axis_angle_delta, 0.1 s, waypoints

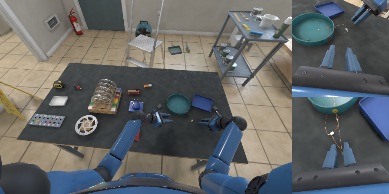R 482 -355 829, 40 41 -82, 71 -70 0, 20. L 478 -127 876, 26 -81 -53, -95 -31 0, 30. Base. Camera 103 2 1611, 59 2 -81, 4 -100 0

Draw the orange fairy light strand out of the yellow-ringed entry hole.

right position: 1.3 1.4 0.5; rotation: -0.86 -0.52 -0.02 0.1
left position: 0.1 -0.1 0.1; rotation: 0.22 0.69 -0.69 0.3
base: 0.0 0.0 0.0
